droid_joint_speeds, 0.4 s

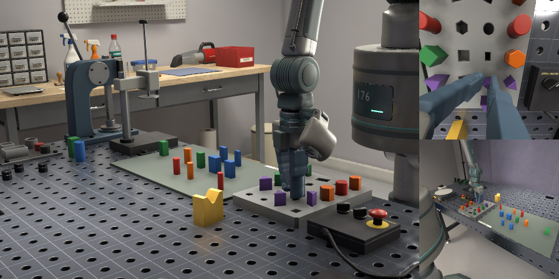R joints -20 62 101 5 17 16, 529 188 43, 0 3 -100, 3 100 3, 12. Torso joints 404. Base. Camera 1148 1090 425, -41 -88 -24, -90 43 -4

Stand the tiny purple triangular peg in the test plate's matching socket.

[0.00, -0.01, 0.01, 0.00, 0.00, 0.00, 0.70, 0.000, 0.000, 0.000, 0.000]
